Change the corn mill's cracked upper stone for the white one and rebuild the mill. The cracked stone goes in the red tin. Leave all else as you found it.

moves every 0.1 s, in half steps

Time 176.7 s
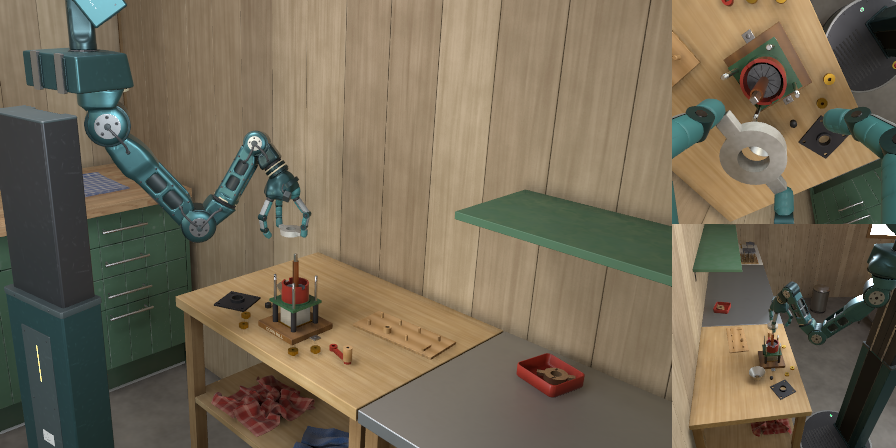C519 R467653692500600500405500531094t500438652i540523652m449529652e412648686

Rt500505500m507497500
Rt500508500i498499500m511495500
R499498502t500511500i494497499m514493499
Rt500512500i493496499m515492499
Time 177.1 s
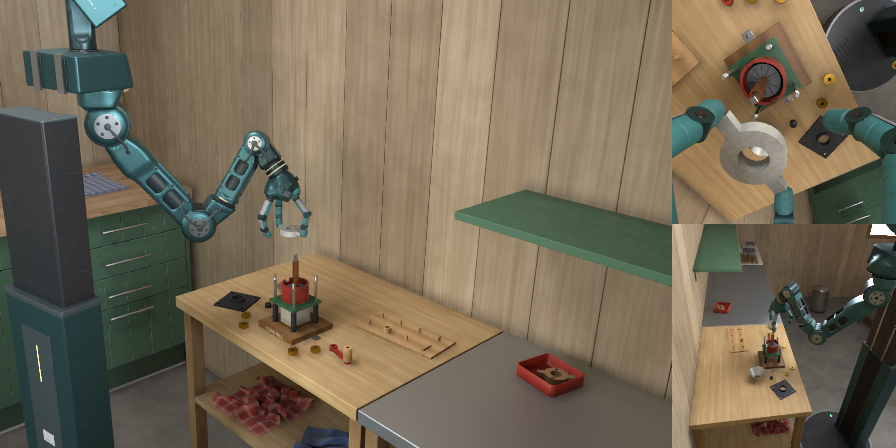C519 R467653692500600500405500531093t500438652i539523652m450529652e412648686

Rt500510500i497498499m513494499
Rt500508501i501501501m510495500
R499500497t500506500i505503501m508497500
R505514487t500505500i506503501m507497500
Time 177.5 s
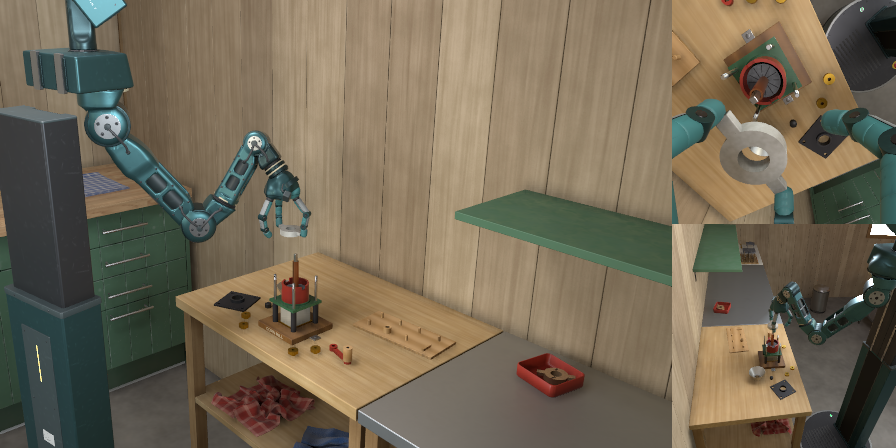C519 R468653692500600500405500530093t500438652i539522652m450529652e412648686

R513532471t500504500m506497500
R516544463i503502500m506498500
R516548463t500507501i499499500m509496500
R509550476501500498500t500510500i494497499m514493499
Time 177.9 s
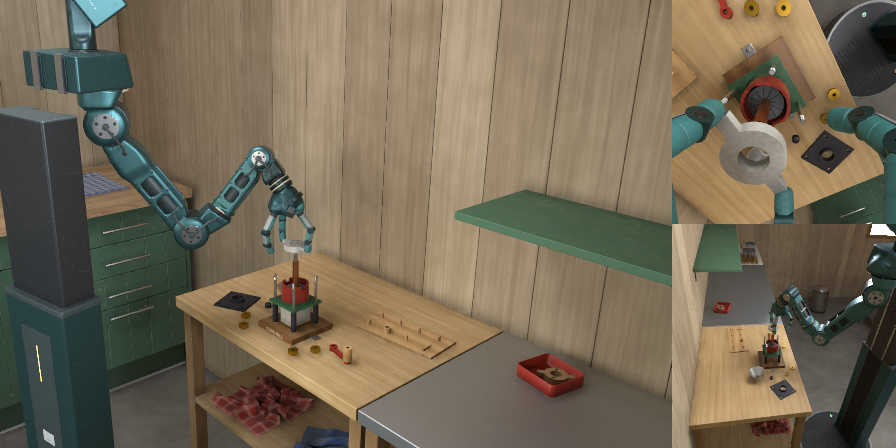C519 R471663685500600500405500531095t500438652i541524652m450529652e408651681

R504552491t500512500i491495499m516492499
R498556499i494496499m515492499
R497560501t500509500i499500500m512494499
R499560502t500507500i504502501m510495500
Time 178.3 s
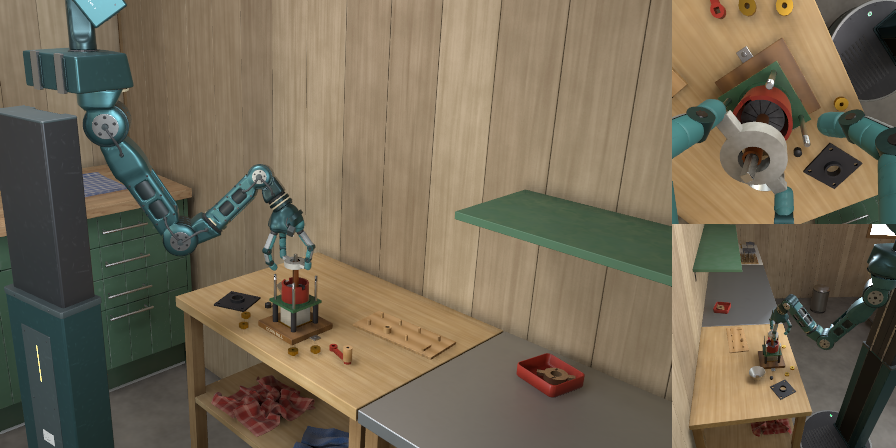C519 R471675684500600500405500530090t500439652i535520651m450529652e402655679

R500560500t500505500i506503501m508496500
R500556500i506503501m507497500
R500548500t500504500i505503500m507497500
R499528502m507497500
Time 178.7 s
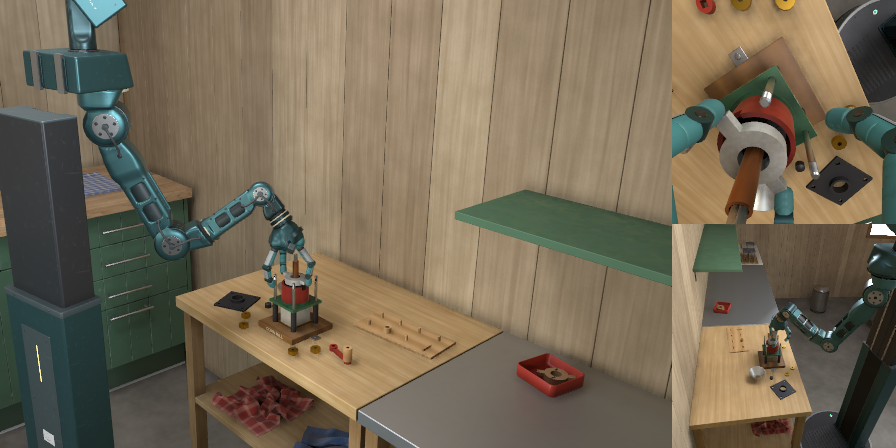C519 R471686684500600500405500530095t500438652i541523652m450529652e396658678

Rt500507501i499499500m509496500
R500500500t500510500i494497499m513494499
Rt500513500i491495499m516492499
Rt500512500i494496499m515492499
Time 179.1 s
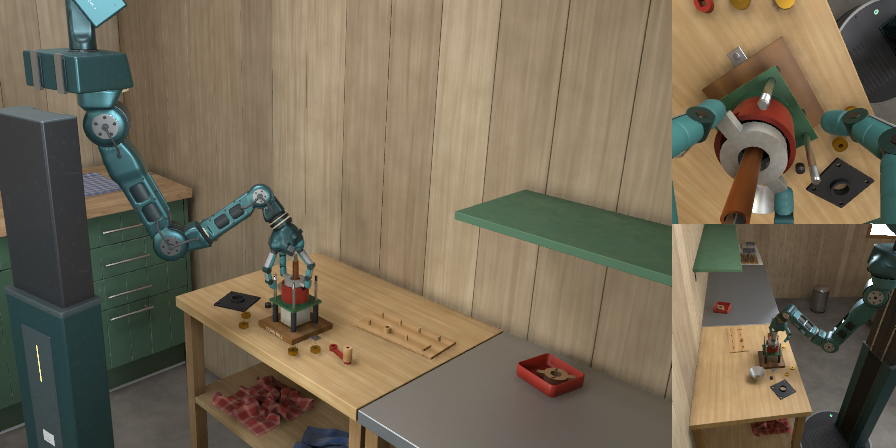C519 R471687684500600500405500530091t500439652i537521652m450529652e395658678

Rt500509500i499500500m512494499
Rt500506500i505503501m509496500
R500502500502498501500t500505500i506504501m508497500
R501506503t500504500i506503500m507497500
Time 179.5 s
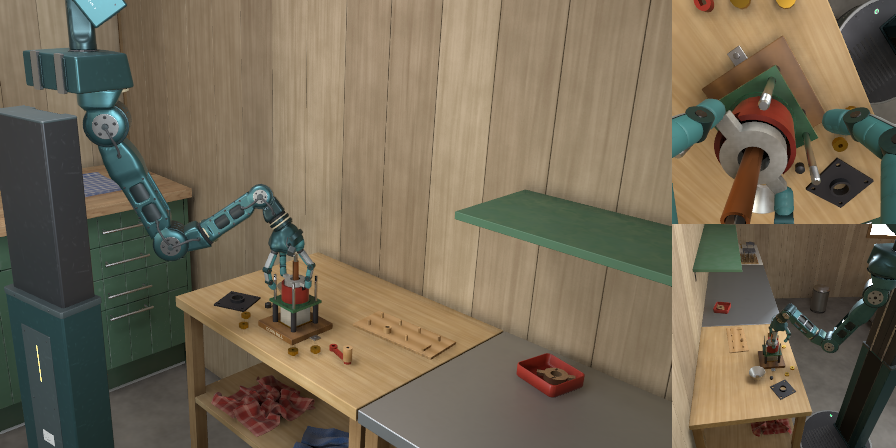C519 R471687684500600501405500530094t500438652i539523652m450529652e395658678

R502508501500498500500i504502500m506498500
R500506500i502501500m507497500
Rt500508501i497498500m511495500
Rt500511500i493496499m515493499
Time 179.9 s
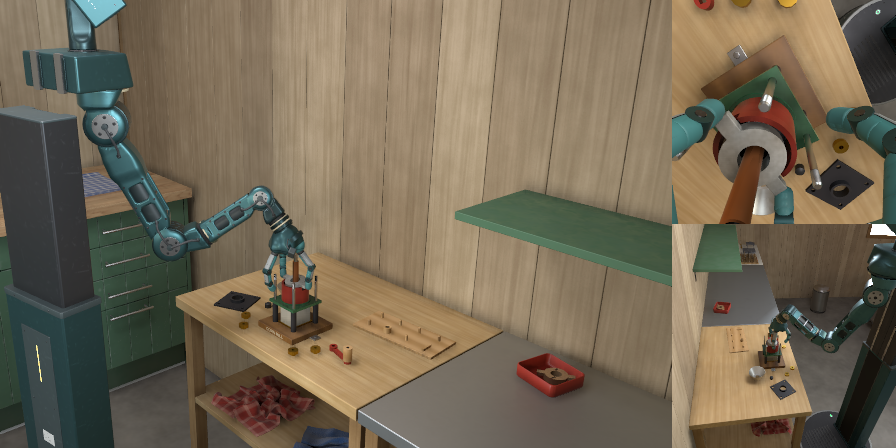C519 R471688684500600500404500529094t500438652i540523652m450529652e395658678

R500502500t500512500i493496499m515492499
Rt500510500i497498499m513494499
Rt500507501i503502501m509496500
R498500499t500505500i505503501m508497500
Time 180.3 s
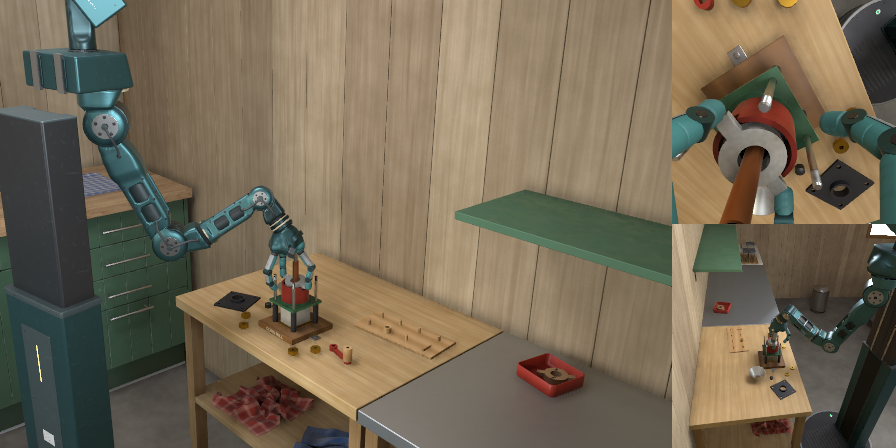C519 R471688684500600500404500529091t500438652i536521651m450529652e395658678

R497500497i506503501m507497500
R499502497t500505500m506498500
Rm507497500
R500500500t500507501i498499500m510495500
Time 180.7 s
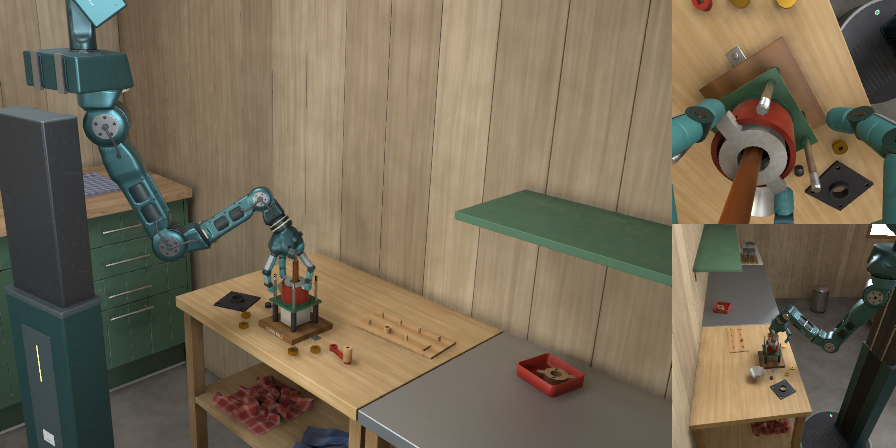C519 R471689684500600500404500529095t500438652i541524652m449529652e395658677

Rt500510500i494497499m514493499
Rt500511500i494496499m515493499
Rt500510500m513494499
Rt500507500i502501500m510496500
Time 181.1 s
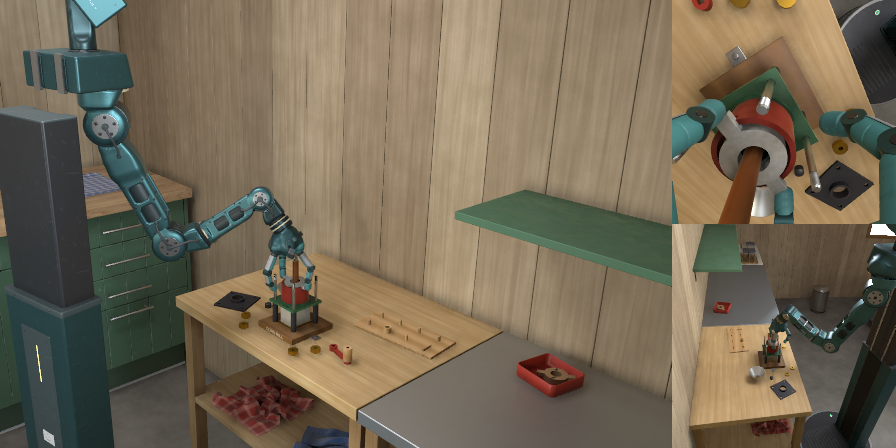C519 R471689684500600500404500529090t500439652i536521651m450529652e395658677

Rt500506500i505503501m508497500
R499500497t500505500i506503501m507497500
Rt500504500m507498500
Rt500505500m507497500
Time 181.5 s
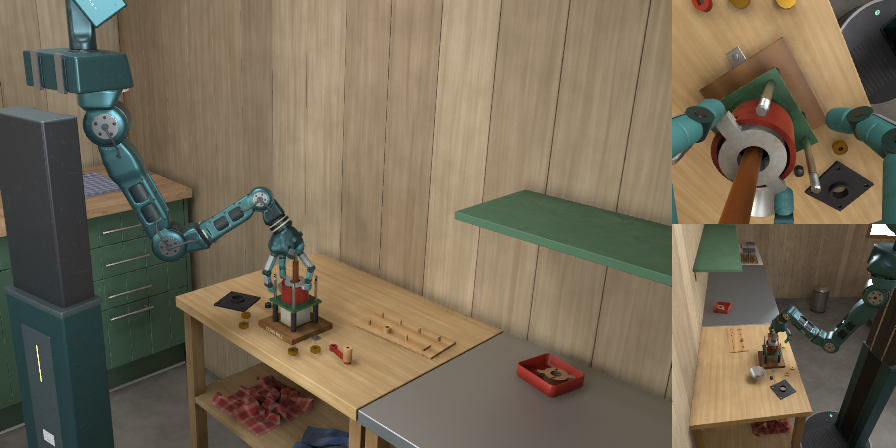C519 R471689684500600500404500529095t500438652i541524652m449529652e395658677

R498500499t500508501i497498500m511495500
Rt500510500i494497499m514493499
Rt500511500m514493499
Rt500509500i498499500m512494500
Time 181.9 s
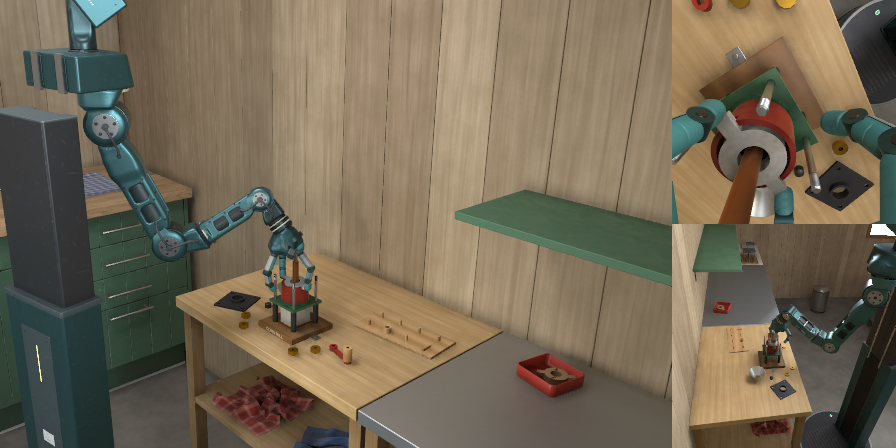C519 R471689684500600500404500529091t500439652i536521652m450529652e395658677

R498502499t500506500i503502500m509496500
R498508499t500505500i505503500m508497500
R498510499t500504500i505503500m507497500
Rm507498500
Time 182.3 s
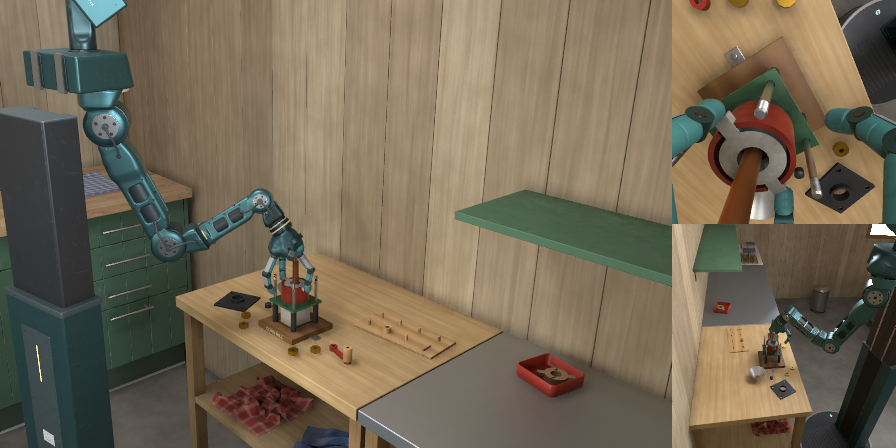C519 R471690684500600500404500529095t500438652i541524652m449529652e394658677

Rt500504500i503502500m506498500
Ri501501500m507497500
Rt500509501i496498500m512494500
Rt500506500i496498500m508496500
Rt500501500i499500500m501499500
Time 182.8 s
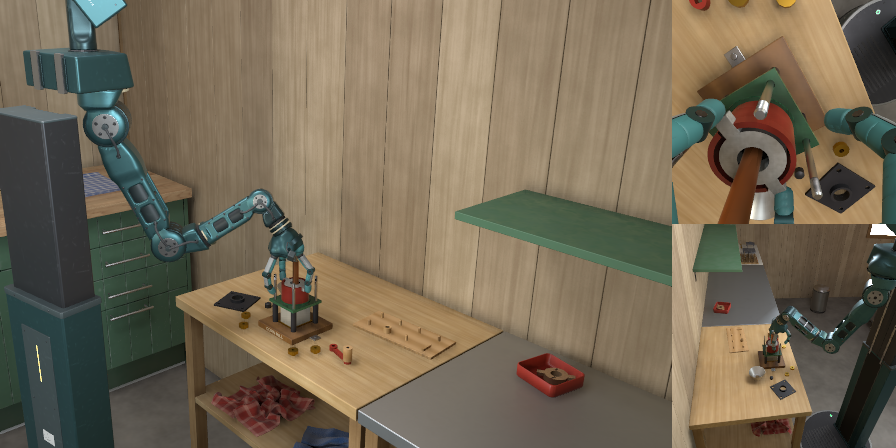C519 R471690684500600500404500529094t500438652i540523652m450529652e394658677

Rt500499500i503502500m499501500
Rt500498500i504503500m498501500
Rt500498500i504502500m498501500
R500500500t500497500i504502500m498501500
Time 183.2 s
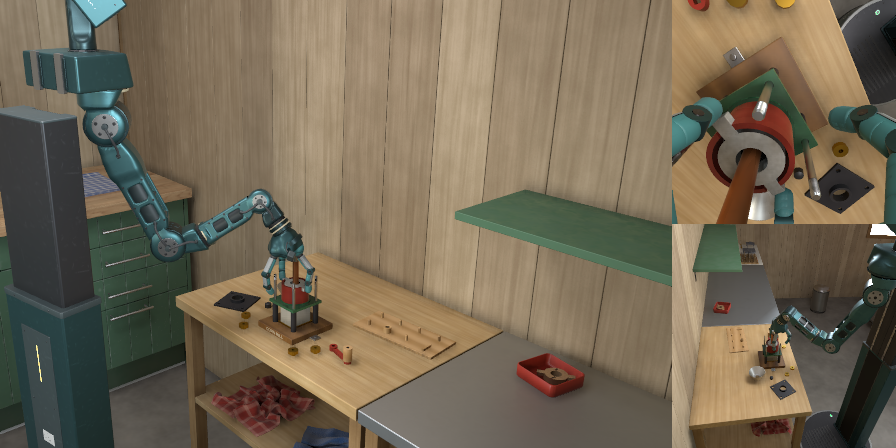C519 R471690684500600500404500529100t500436652i543525652m447531652e394659677

Rt500494500i510506500m494503500
Rt500492500i516509500m492505500
Rt500496500m494503500
Rt500501500i508505500
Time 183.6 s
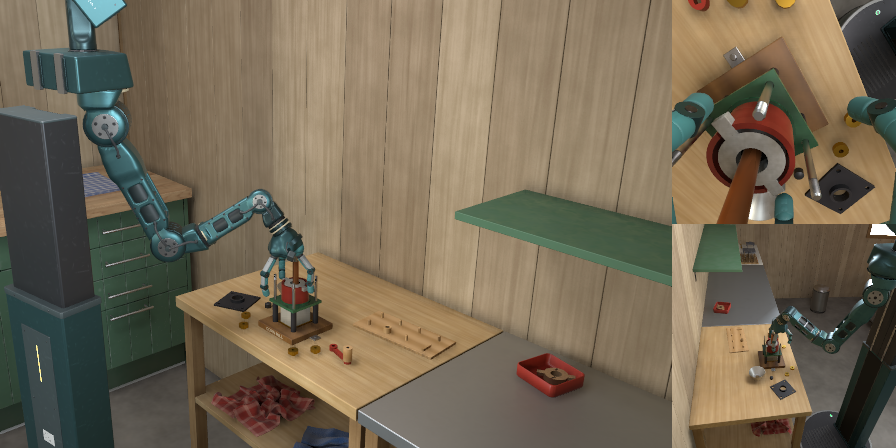C519 R471690684500600500404500529121t500429652i557533652m440534652e394659677

R500500500t500502500
hold
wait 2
R500492500
R500474500
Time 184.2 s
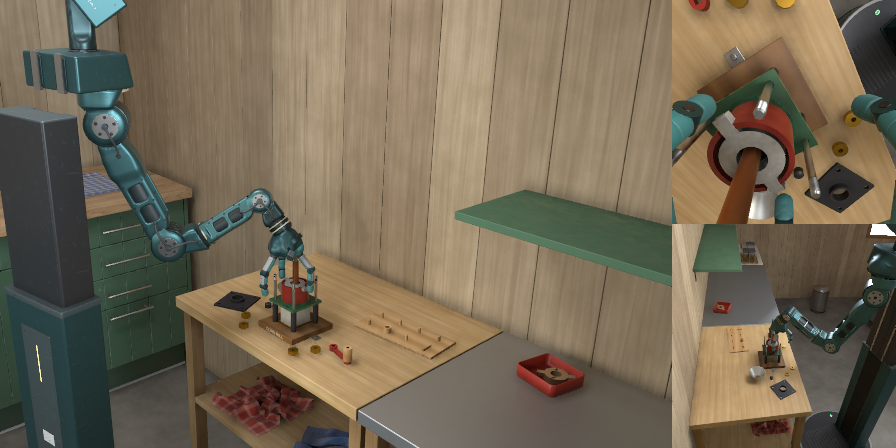C519 R471689684500600500404500529122t500431652i560534652m440535652e394658677

R499460502500498500500
R500460506
R497466518500496500500
R491470541500490500500
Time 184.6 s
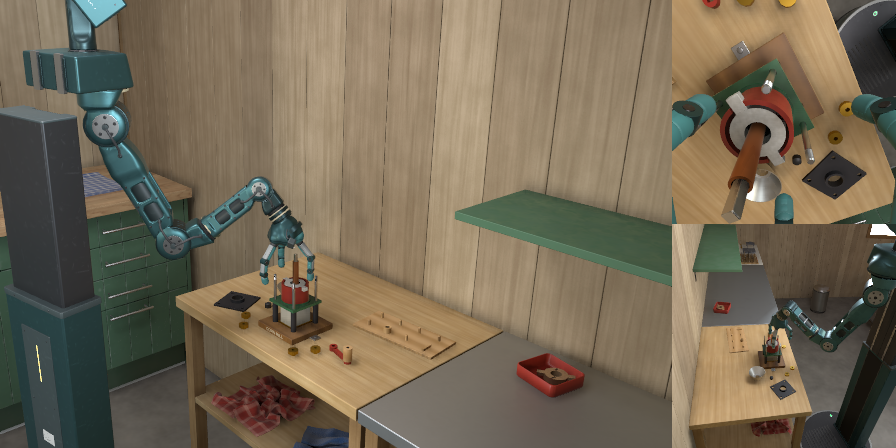C519 R470681686500600500404500527122t500431652i560534652m440535652e397657678

R482474564500482500500
R471480583500472500500
R459488591502470501500
R447498583501472503500
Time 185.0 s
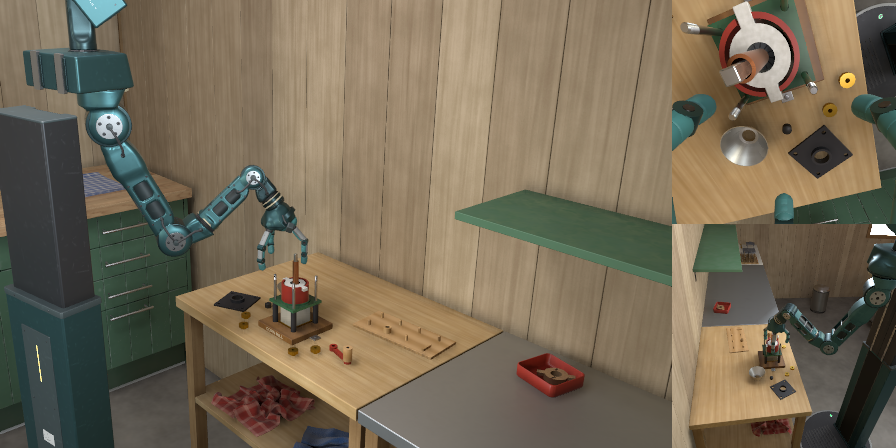C519 R463678704500600501400500508122t500431652i560534652m440535652e395657684

R447506567499478502500
R456508549500484500500
R468506533502492501500
R484504515
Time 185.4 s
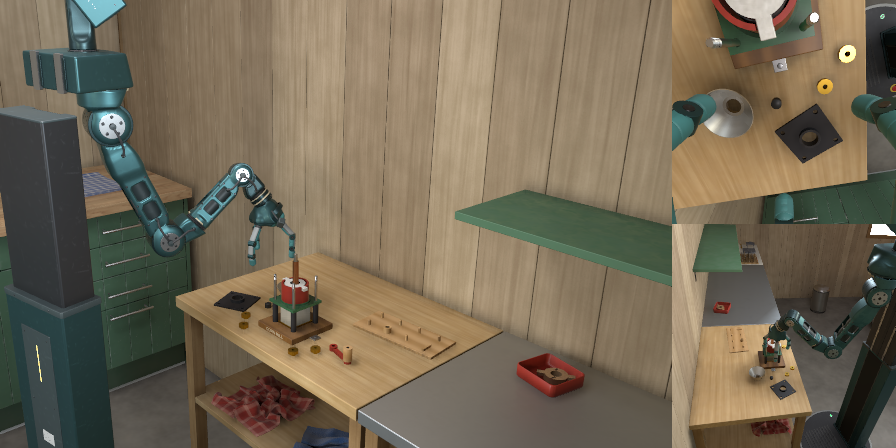C519 R455679713500600500400500498122t500431652i560534652m440535652e390659686

hold
R502500501500500500500
hold
B500500501
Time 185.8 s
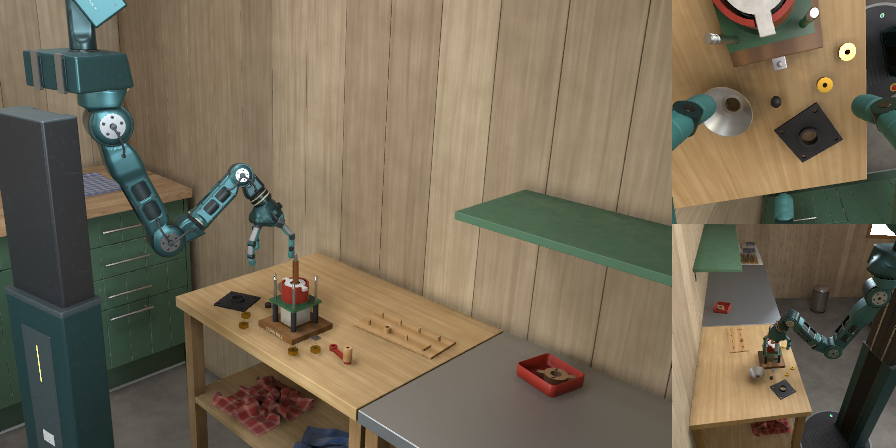C519 R455679713500600500400500498122t500431652i560534652m440535652e389659686

B500500506
B500500514
B500500524
B500500534
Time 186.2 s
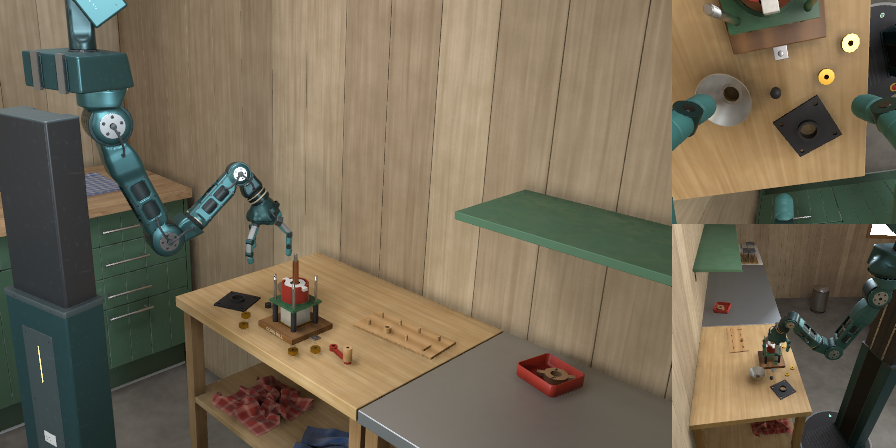C519 R452679717500600500400500494122t500431652i560534652m440535652e388659688

B500500542
B500500549
R497500501500498500500 B500500556
B500500563
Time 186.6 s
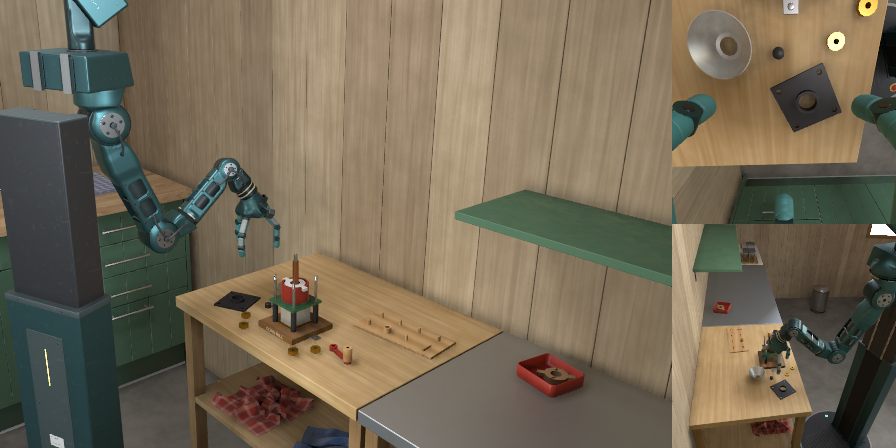C519 R441679733500600500403500477122t500431652i560534652m440535652e383659693

B500500568
B500500572
R499500502 B500500577
B500500581
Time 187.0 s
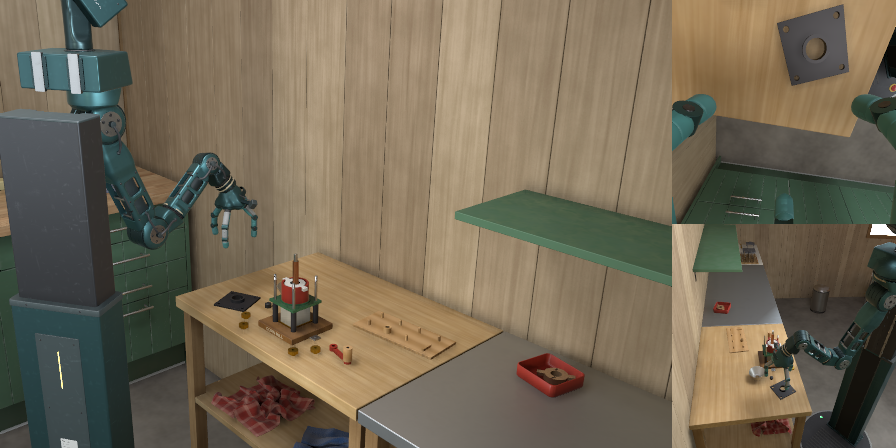C519 R421679751500600500410500457122t500431652i560534652m440535652e375659698

B500500583
B500500584
B500500584
B500500584
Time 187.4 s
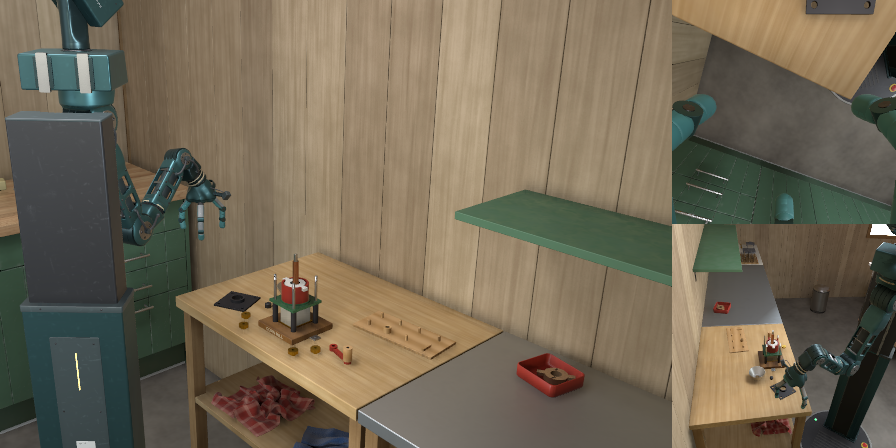C519 R396679765500600500423500436122t500431652i560534652m440535652e363659703

B500500582
B500500581
B500500577
B500500572
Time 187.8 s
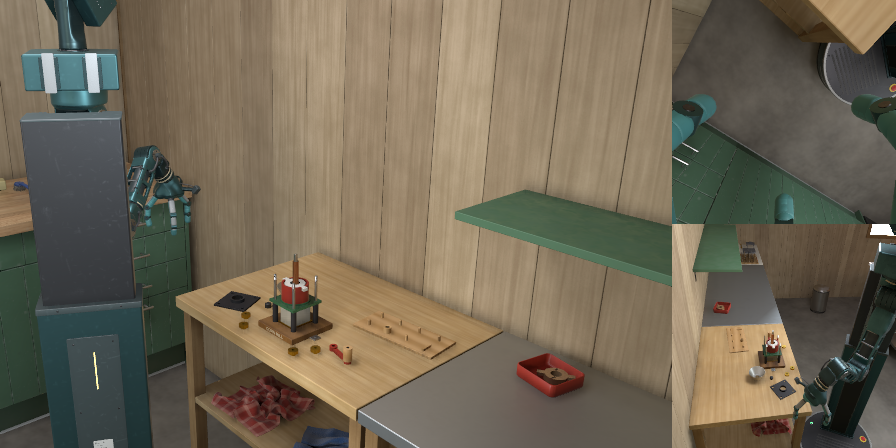C519 R369679772500600500440500420122t500431652i560534652m440535652e351659705

B500500566
B500500561
R502500500 B500500554
B500500547
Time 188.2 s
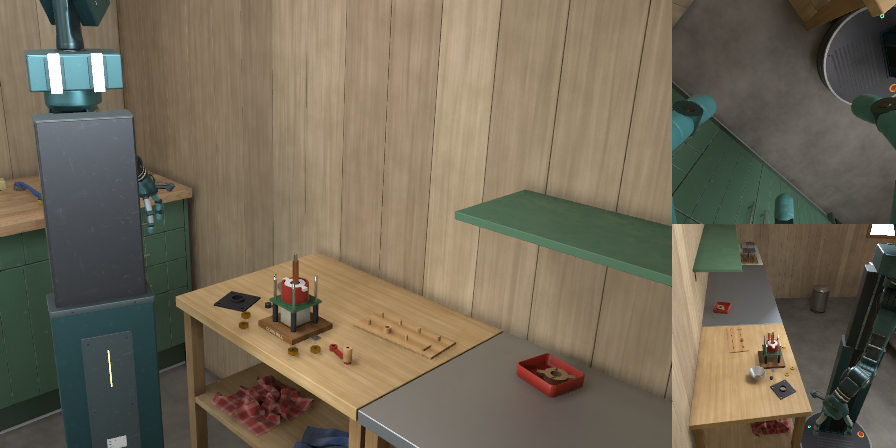C519 R348679774500600500455500411122t500431652i560534652m440535652e342659704

B500500539
B500500530
R502500500 B500500521
B500500513
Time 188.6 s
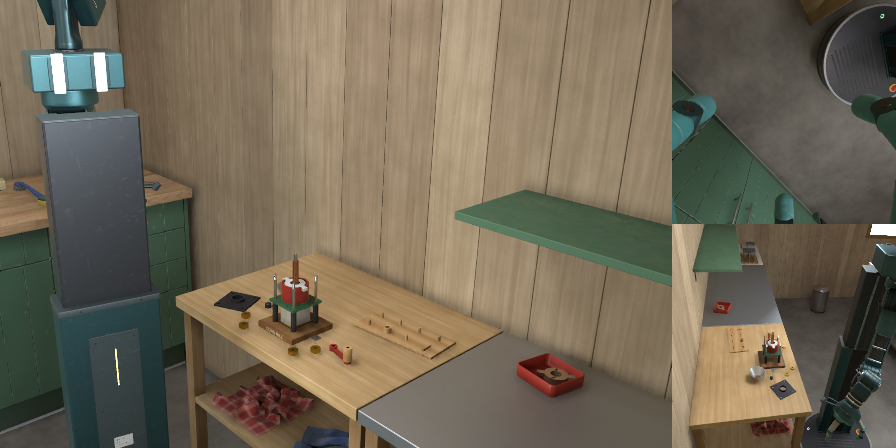C519 R339679773500600500463500407122t500431652i560534652m440535652e338659703

B499500503
R502500500 B492500491
R502498500 B481500477
B469501462
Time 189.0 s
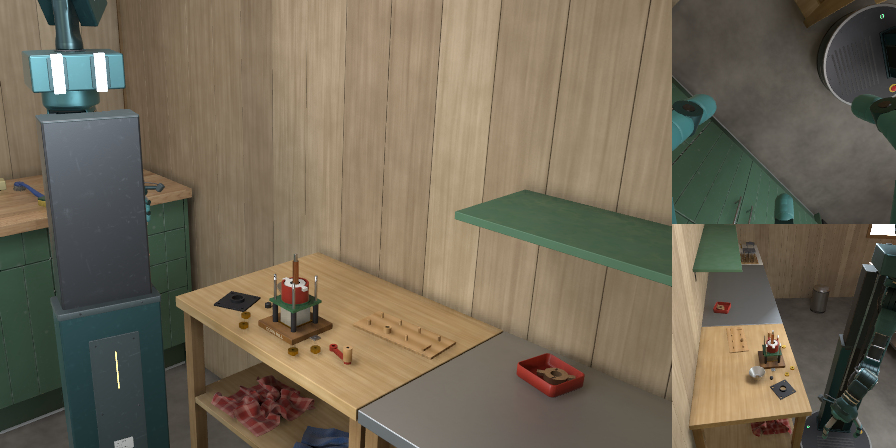C519 R342680771500600499461499408122t500431652i560534652m440535652e340659700

R508496493502502502500 B459502449
R509496491 B450503438
B443504432
B438504427
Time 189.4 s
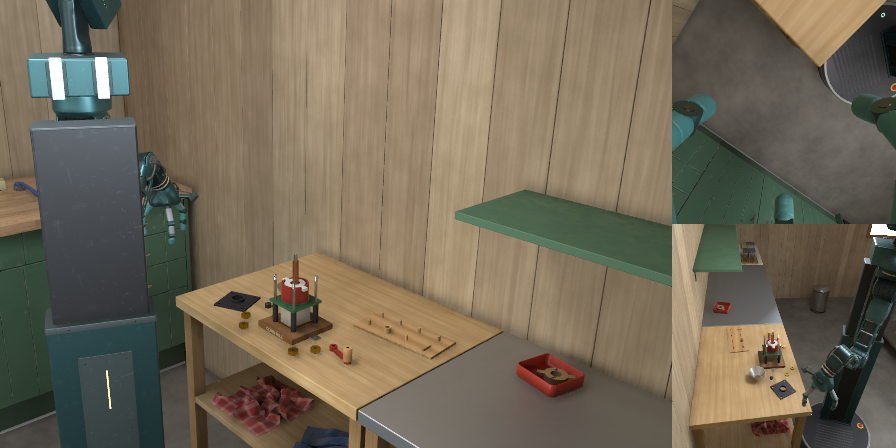C519 R378679749499600500442500418122t500431652i560534652m440535652e358659683

B437504426
B437504425
B440504427
B445504434
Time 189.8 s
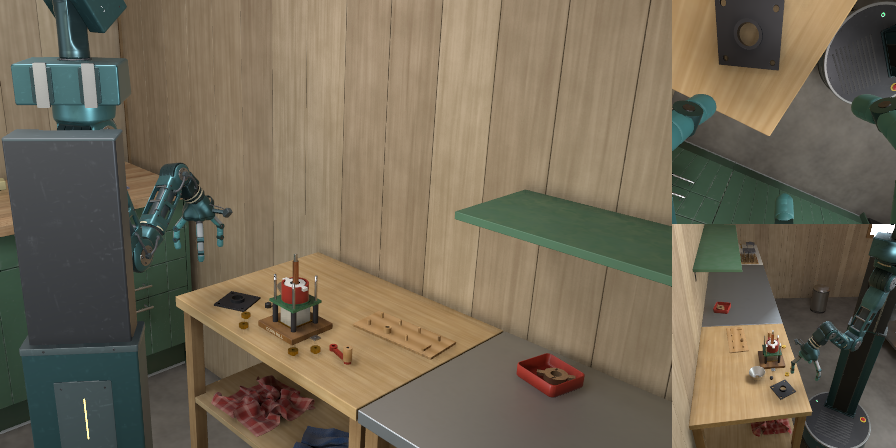C519 R409679717499600501426500433122t500431652i560534652m440535652e375659657

B453503444
B462502457
B473501470
B485501482
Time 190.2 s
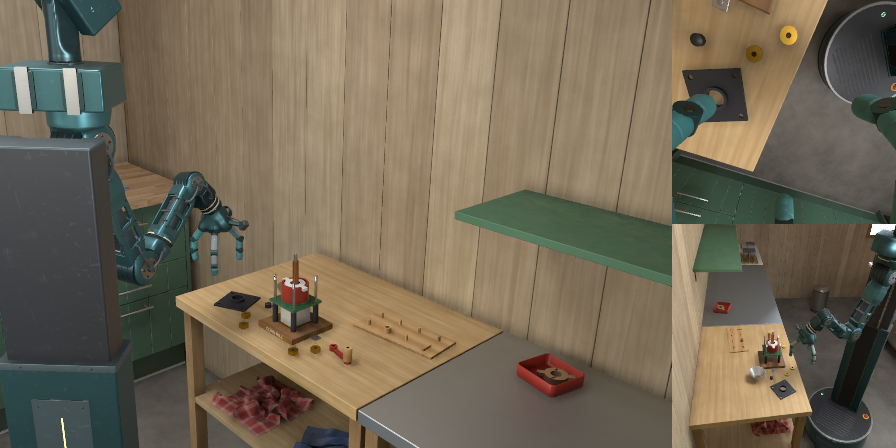C519 R422679697499600501419500442122t500431652i560534652m440535652e383659638

R497502509 B498501490
B511501483
R500504507 B524500465
B535499445
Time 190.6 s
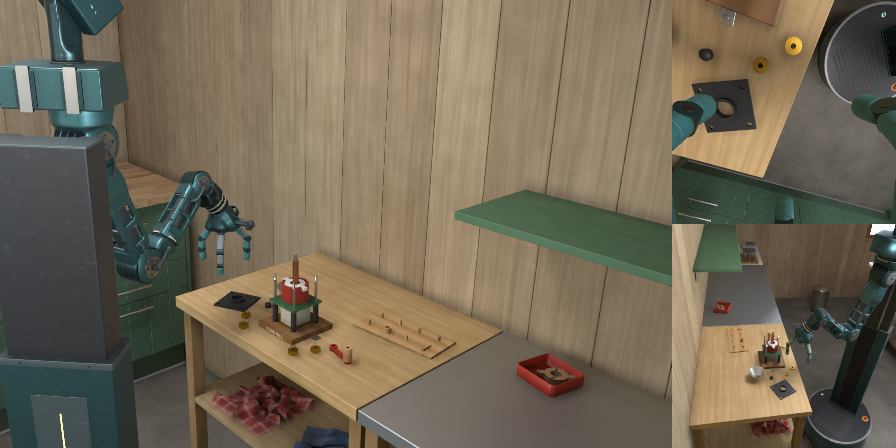C519 R429679698500600501415500448122t500431652i560534652m440535652e385659641

R504504505 B541498435
B543498433
B541498437
B534498447
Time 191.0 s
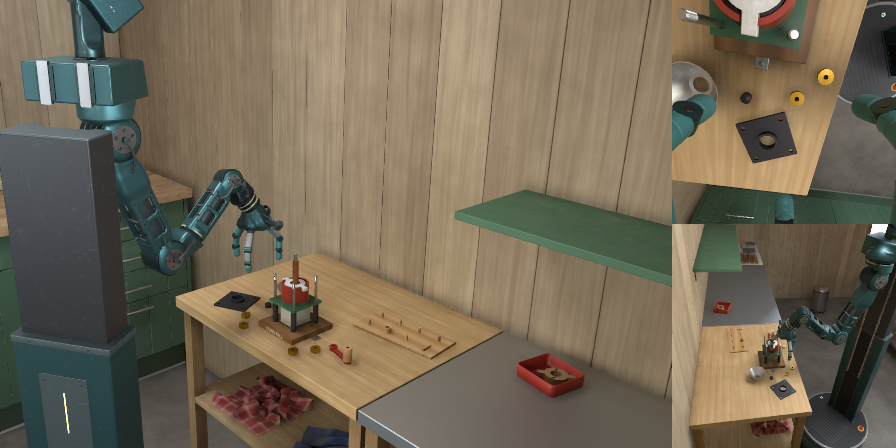C519 R450680704500600501407500464122t500431652i560534652m440535652e396659655

B522499463
B509500483
R495496493
hold
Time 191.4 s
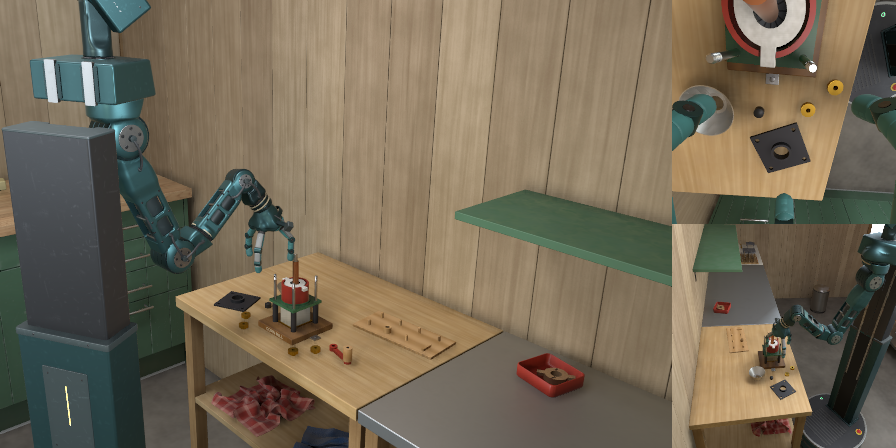C519 R455679704499600501405500468122t500431652i560534652m440535652e401659658

hold
hold
hold
hold
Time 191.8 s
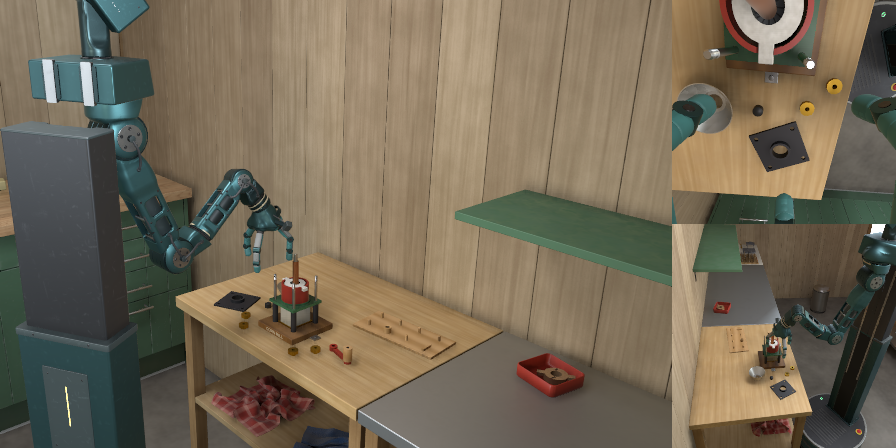C519 R454679704500600501405500468122t500431652i560534652m440535652e400659658

hold
hold
R498498499
hold
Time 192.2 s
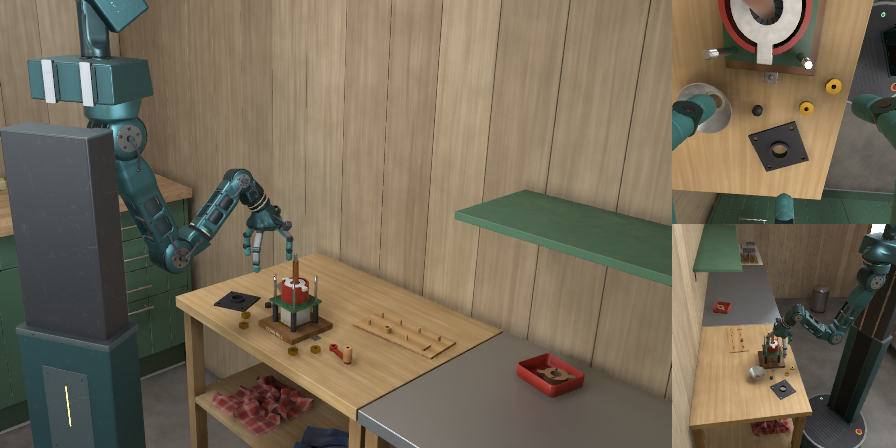C519 R454679704500600501405500468122t500431652i560534652m440535652e400659658

R498506506t500506500i495497500m505497500
R491514511t500512500i490494500m510494500
R482524516500502500500t500512500i489494500m511494500
R474532523500504500500i489494500m511494500
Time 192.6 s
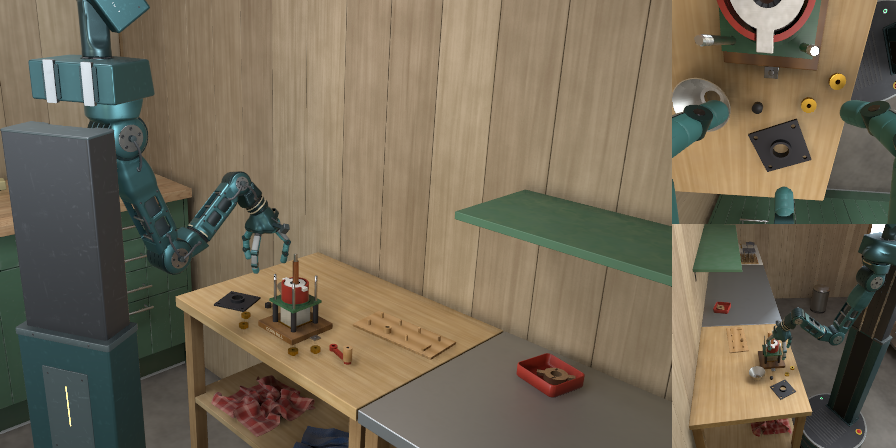C519 R453682706500600501405500469102t500441652i551530652m448530652e399659658

R468540531500506500500t500504500i489494500m511494500
R463546537500508500500t500503500i489494500m511494500
R462550539500510500500t500506500i489494495m511494495
R462550539500510500500t500508500i490494490m510494490
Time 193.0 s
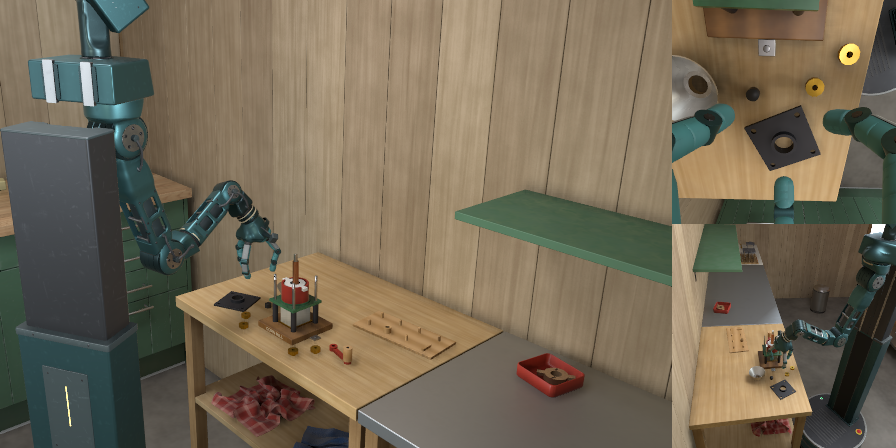C519 R444693714500600500403500475075t500448652i537521650m463521650e394660658

R462550539500510500500t500510499i492495489m510494487
R461552540500510500500t500512493i496498493m504498493
R462550539500510500500t500512490i497498495m503498495
R464546536500508500500t500509490i498499497
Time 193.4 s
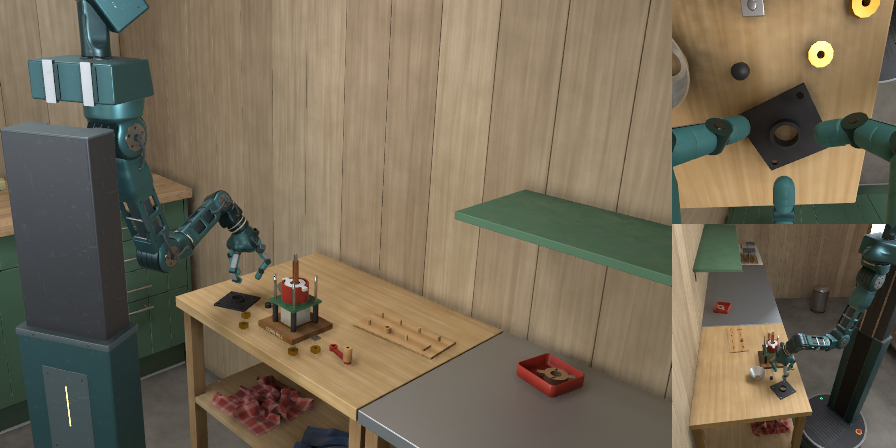C519 R437702721500600500402500481056t500461646i530517640m470517640e391660661

R470538532500506500500
R473532527500506500500t500502496m500500499
R478526521t500501499i499499499m501499499
R486520514t500501502i496497498m504498498
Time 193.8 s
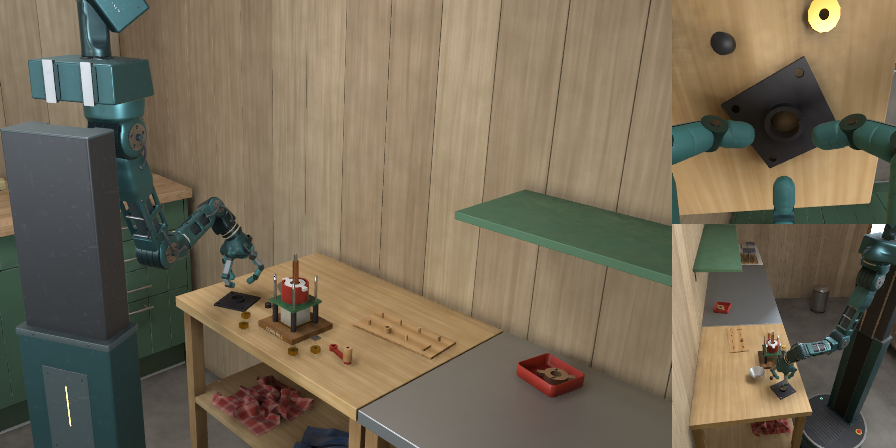C519 R431710728500600500401500485050t500466640i528516638m472516638e390659664

R490512510t500501499i501500500m499500500
hold
hold
hold
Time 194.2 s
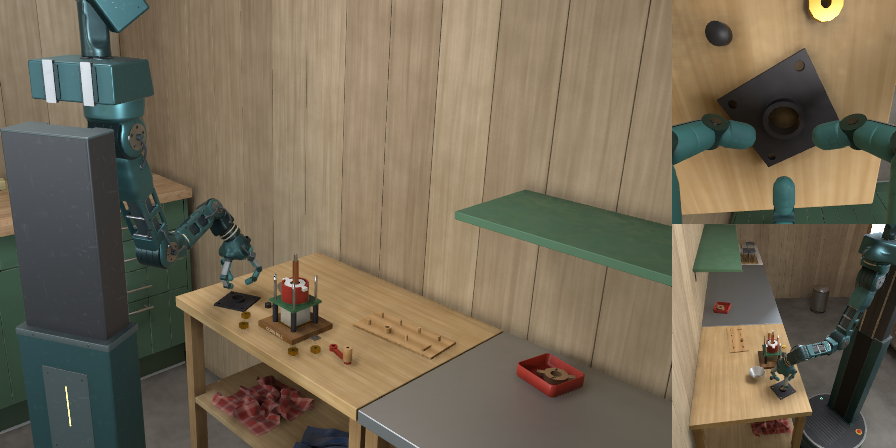C519 R430711729500600500401500485050t500467639i529517638m471517638e390659664

R502524497500502500500t500500499
R502548494
R502556494
R502550497
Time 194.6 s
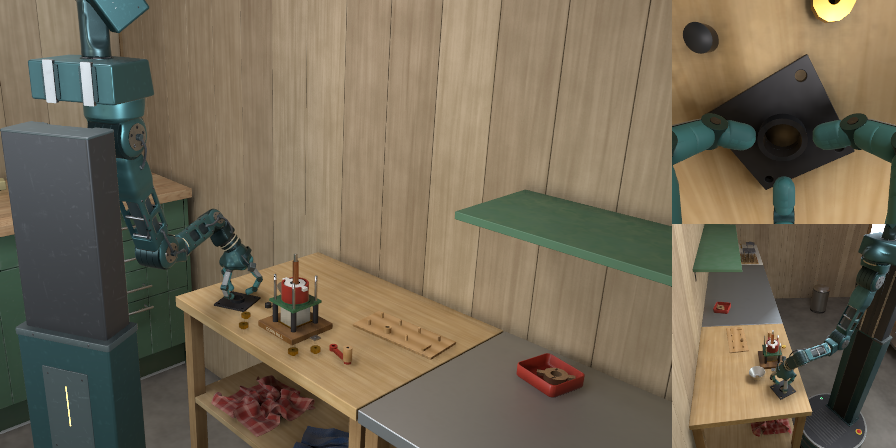C519 R430720728500600500401500486050t500467638i529517638m471517638e390659664

R501536498501502498500
R500524500
hold
hold
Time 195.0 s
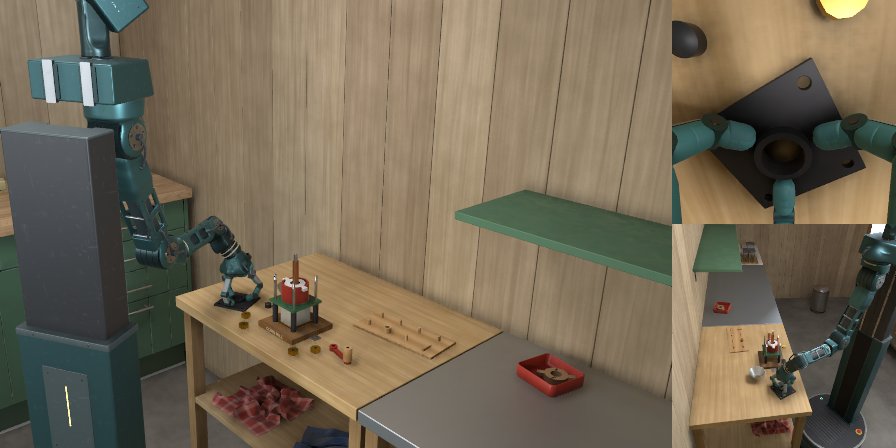C519 R431724728500600500401500487050t500467638i529517638m471517638e390659664

Rt500502499i497498499m503499499
Rt500505499i495497499m504497499
hold
Ri496498499m504498499
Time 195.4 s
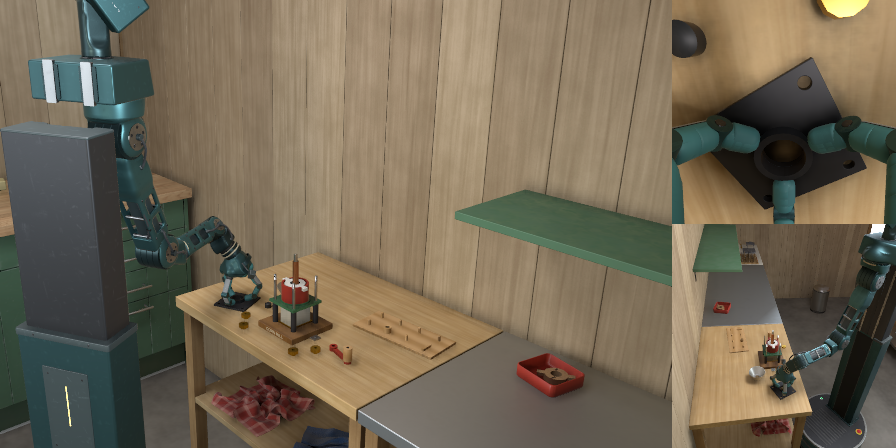C519 R431724728500600500401500487042t500471637i525514637m475515637e390659664

Rt500497501i498499500m502499500
Rt500500499i495497497m505497497
Rt500505498i490494495m510494495
Rt500509496i487492492m514492492
hold
R503488500m512493493
R508472496
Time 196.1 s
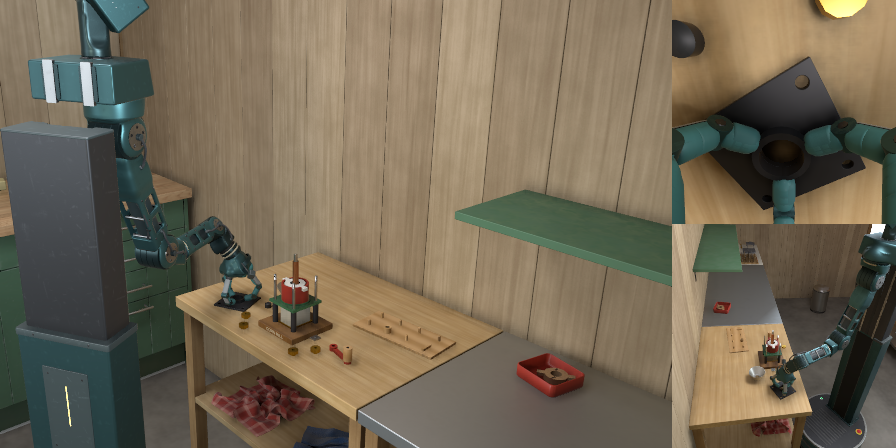C519 R430724728500600500401500487038t500471637i522513636m476514636e389659664

R519454489500502500500
R530436481500506500500
R541420474500510500500
R548408472500512500500
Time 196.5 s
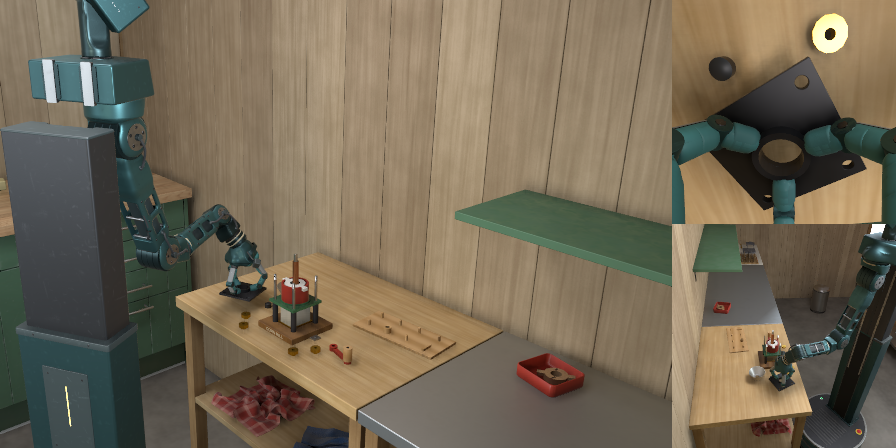C519 R435714725500600500401500490038t500471637i522513636m476514636e391660662

R551404471500514500500
R549404473500516500500
R551404474498516499500
R554404474498516499500
